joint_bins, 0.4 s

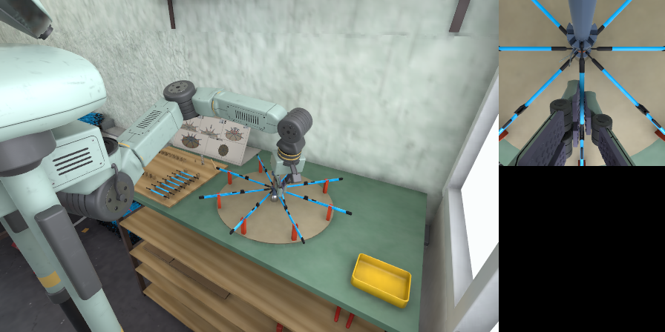R joints -16 109 88 108 83 97 44, 636 -251 100, 20 19 -96, 71 -71 0, 3. Torso joints 597. Base. Camera 25 -530 562, 73 48 -50, 54 -84 -1

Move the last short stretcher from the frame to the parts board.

131 137 116 126 115 136 123 0 128 128 128 128
